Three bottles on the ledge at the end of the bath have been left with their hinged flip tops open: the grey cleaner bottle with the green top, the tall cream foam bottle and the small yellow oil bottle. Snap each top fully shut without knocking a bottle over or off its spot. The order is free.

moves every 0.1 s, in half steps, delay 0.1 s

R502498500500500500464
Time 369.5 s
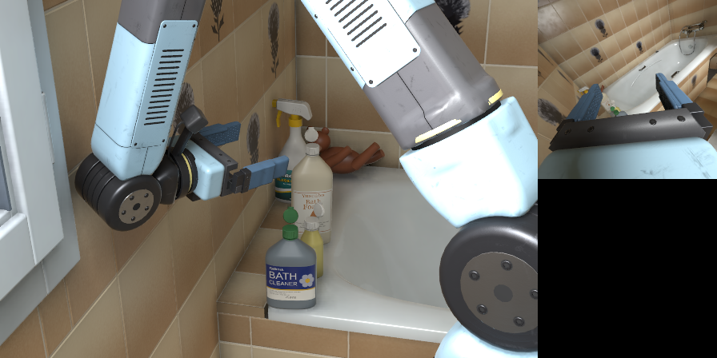C525 R494610514574507567564522427094e494504462

R503502514498494498500
R509508537492486497500
R516514565486476495500
R519520587481466494500
R523524600479460492500
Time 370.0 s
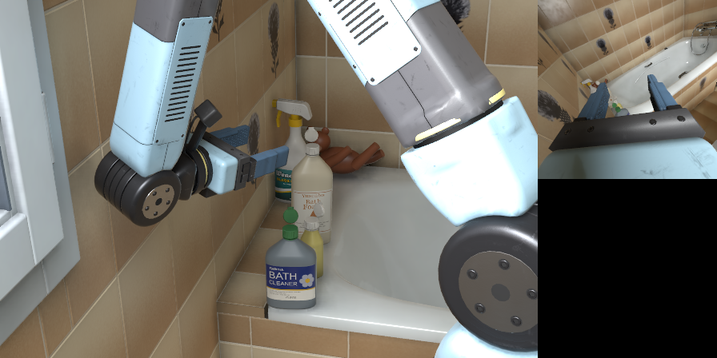C525 R496613524565510575574515434063e497504464

R523526604479460492500e545492538
R525526606477458492500
R523524606477458492500
R525522606477458492500
R525522606477458494500
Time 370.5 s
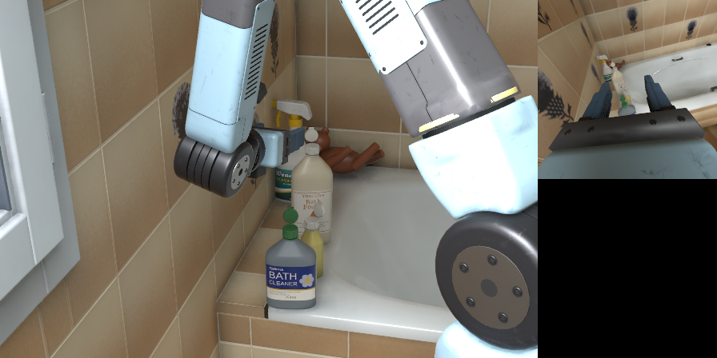C525 R502620552536522591593497464058e508502474

R525522606477458494500
R523524606477458492500e568498544
R523524606477458492500
R525522604477458492500
R521516585481464494500
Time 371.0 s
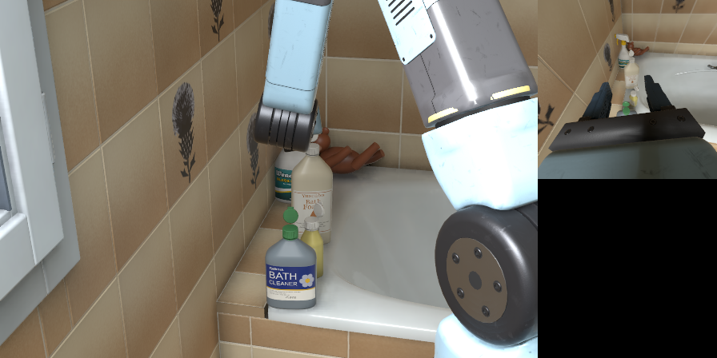C525 R508627580504540592599486502058e524501484

R517510557488476497500
R509506537492484499500
R509508531492486497500e540508525
R509506531494488497500e571510534
R509506531494488499500e596514540
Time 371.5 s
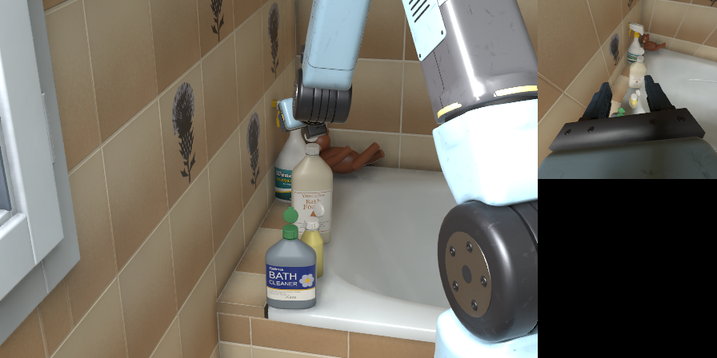C525 R511630594489549586596483522058e536503492

R507504534492486499500e606520541
R507506540492484497500e612526541
R510508543492482497500e612534541
R510508545492482499500e602538538
R510506547492482499500e585538533
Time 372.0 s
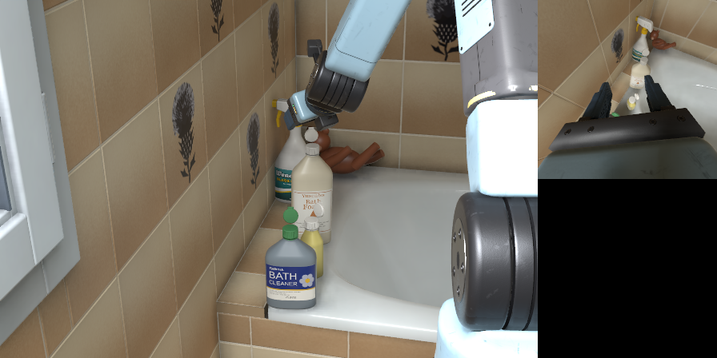C525 R513633604479556580592483536058e562509503

R513514561488476495500e581550537
R517522583481468494500e580564545
R520528597479462494500e561574551
R519528601479460494500e521572554
R518532599479460492500e479572558
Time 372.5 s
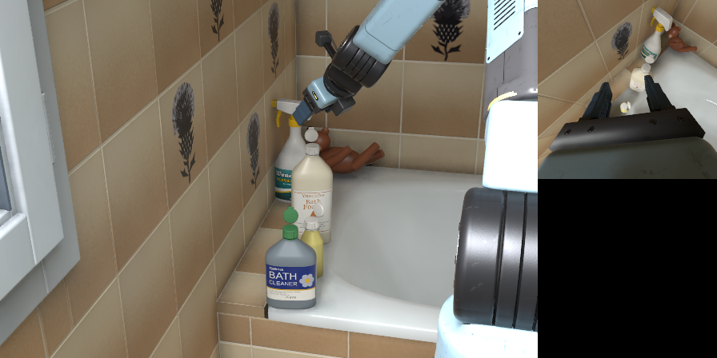C525 R517639624463568563578485561058e581523514

R514534599479460494500e445576563
R512536591481464494500e425584565
R507536580483468493500e419594561
R503532562486474495500e430592550
R500526546490480497500e449580538
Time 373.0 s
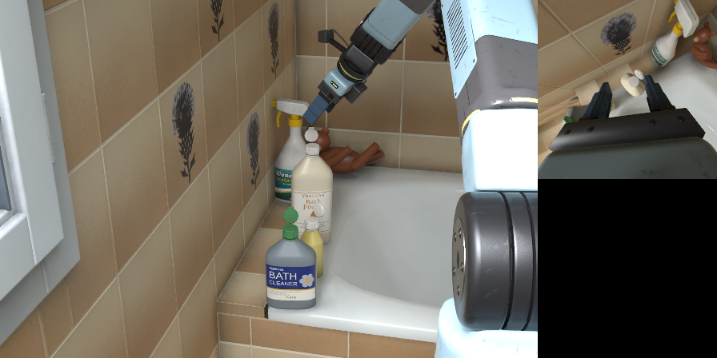C525 R520648648452580536553494585058e567545530

R500514526496488496500e470552523
hold
R500498500500500500500
hold
R500498500
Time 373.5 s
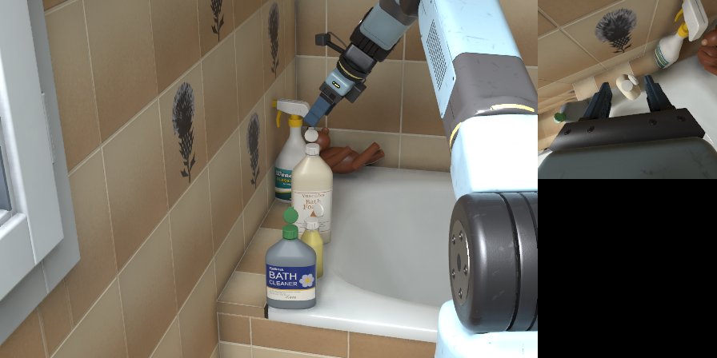C525 R520652653451582529546496589058e560556535

R502510500
R502530502e487518507
R500542504e475528510
R495542506e473532510
R493542507e479534510
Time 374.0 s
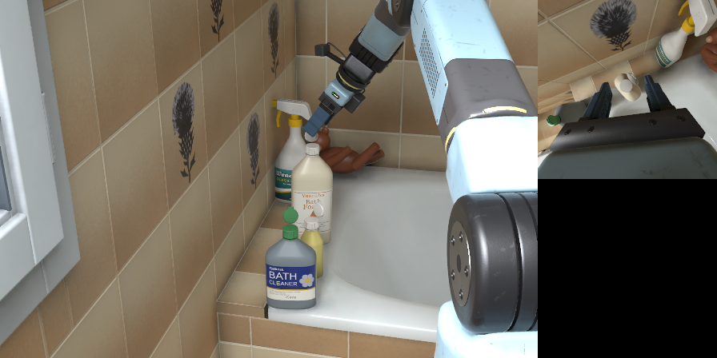C525 R520658653451582529546496589058e557560537

R487540507500500500484
R489530507
R490524505
R492510503512500501500
R498500500528500504500
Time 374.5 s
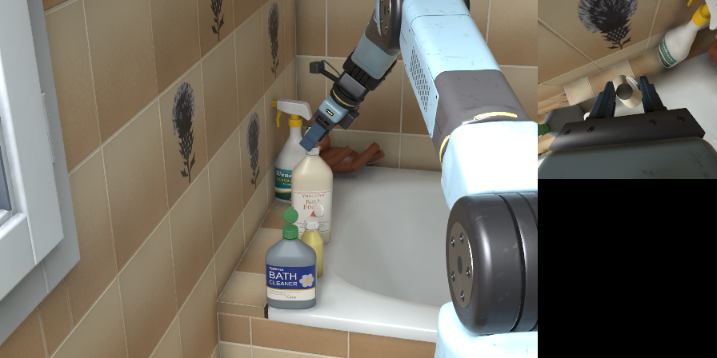C525 R517667655450582530546496589042e553568539

R502494498539502505500
R502490496541502505497
R499490494536500503500
R501490494532500503500
R499494494530500503500
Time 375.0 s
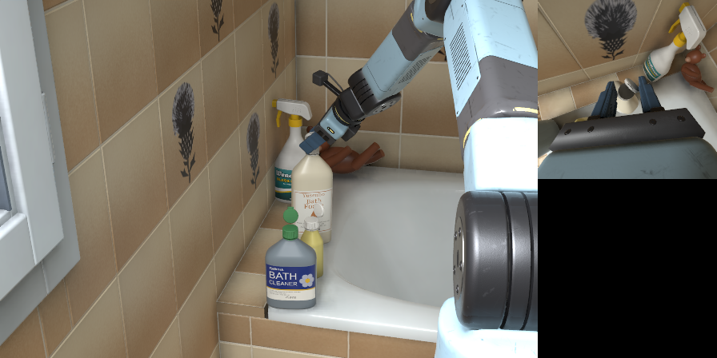C525 R517666654448566554547469583039e571561537

R499496494528498504500
R500494496526498504500
R502492496526500504503
R502492496528500504500e610658475
R502492496531498505500e586662469
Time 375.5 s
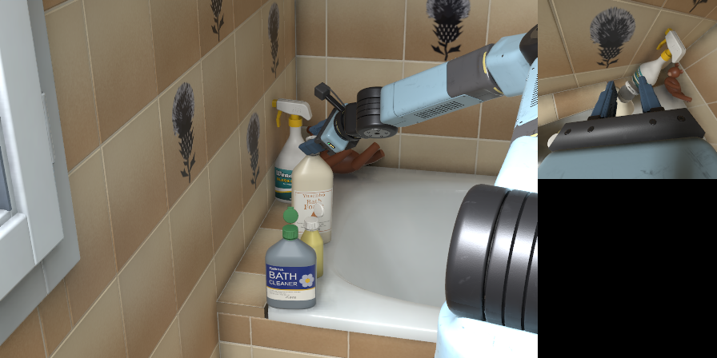C525 R517665653447549569548451572041e607585533

R498490498527500506500e554638473
R490488503516500503500
R480490502
R487500491
R498510482500500502500
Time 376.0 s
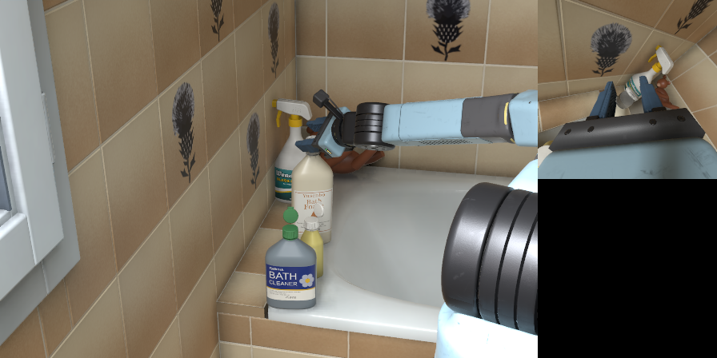C525 R514663653446537575549441564042e618609529

R502514480
R499516484
R501518490
R502516496
R500508498
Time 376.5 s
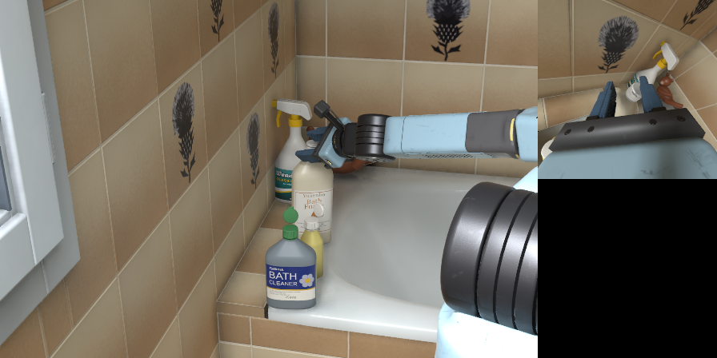C525 R515667649446537575549441564043e621615527

hold
hold
R507492485494500503500
R513480465488500505515
R523484438477496514500
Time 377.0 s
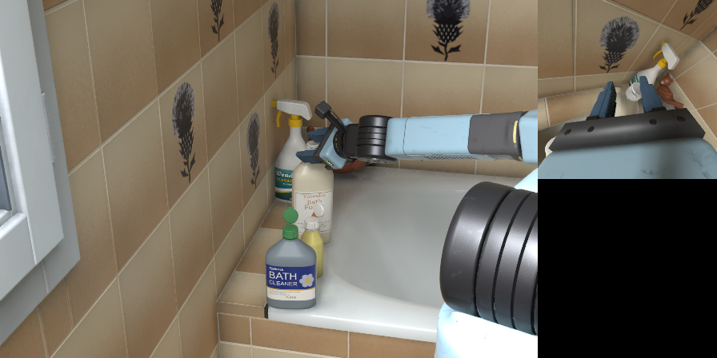C525 R515666646445537575550442565042e622616526

R527504415468494521500
R530524405460494525500
R524540406456492528500
R519550416460492527500
R512552431466494523500
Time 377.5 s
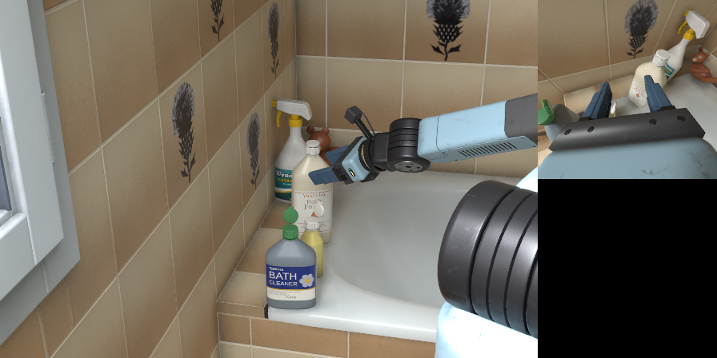C525 R522671624433545559555477580058e634600520

R504548453475496516500
R496540474483496509500
R495524490
R498506498
R500498500500500500500
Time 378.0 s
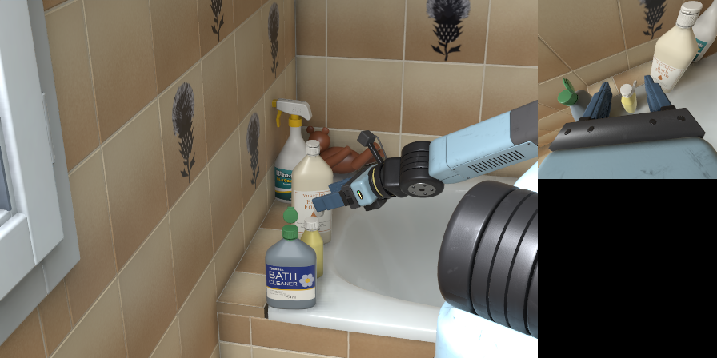C525 R522681615427547549554496584058e633596520

hold
R498500500
R488518505
R477538510
R471546513500498500500
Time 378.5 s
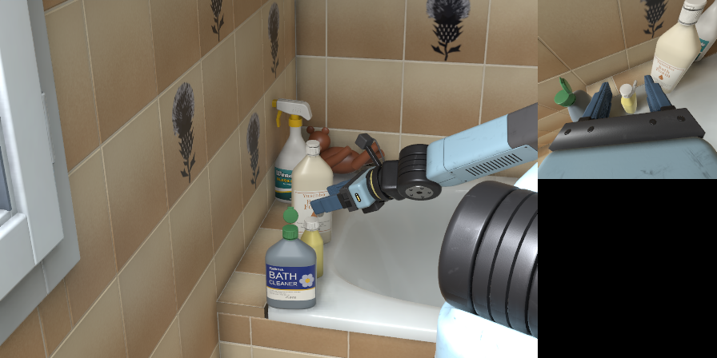C525 R520684616427547549554496584058e632597521

R477540514500498500482
R481530510
R489520507502502498500
R492506503509502487500
R496498498518500474500
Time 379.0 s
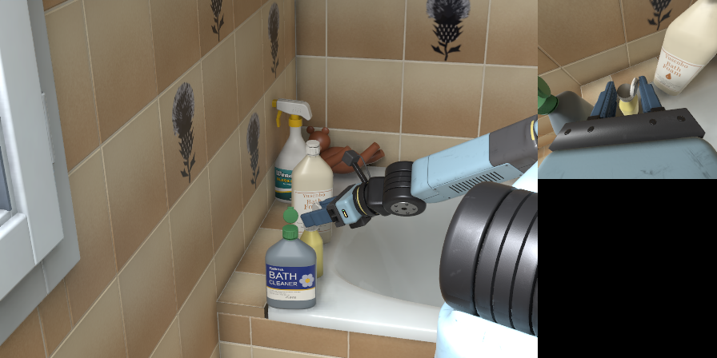C525 R515693619427548549553494584040e627606524

R496492496523500468500
R496492496525500468500
R496492496523500468500
R496492496524500470500e503534494
R494492497526500470500
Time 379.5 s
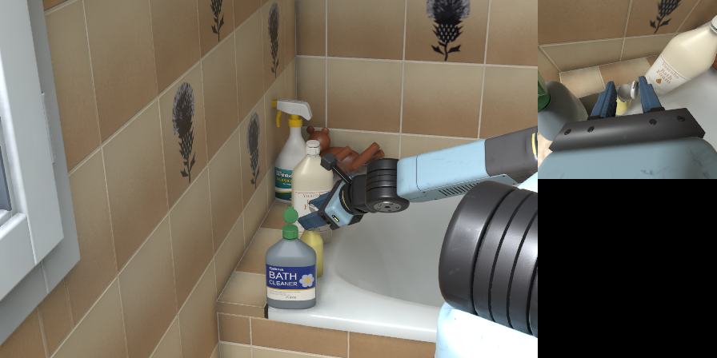C525 R514692618442555560547462580040e629613522

R496494496522500470500
R499488492511500485500
R503484488498500502500
R497492486493502511500
R485502485491500513500
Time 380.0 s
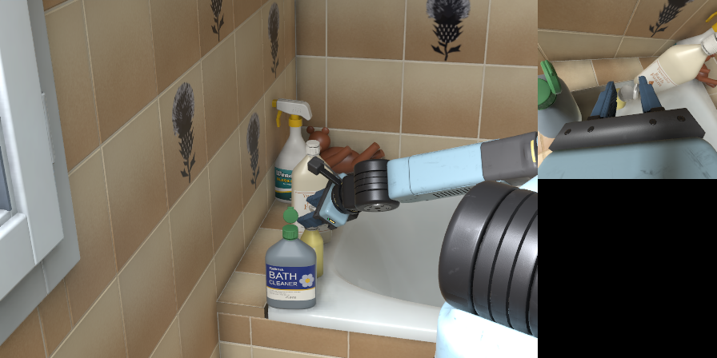C525 R514689616449556565541449576040e630616521

R485510487491500513500
R489510493491500511500
R492514495491500511500
R496512496493500511500
R500508498495500506500
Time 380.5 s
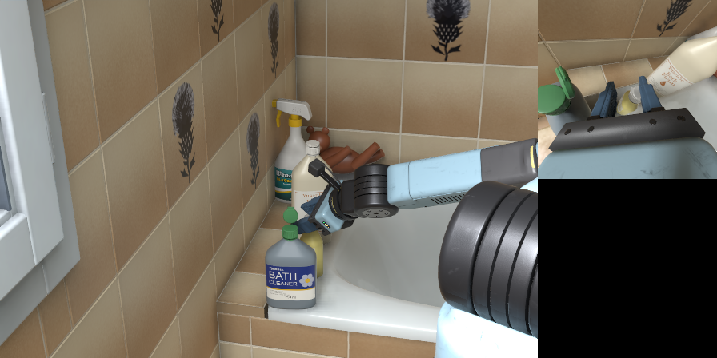C525 R510692614443555561546459579040e630619521

R502508500496500502500
hold
hold
R511492493496500500500
R525474484492498501517e518446494
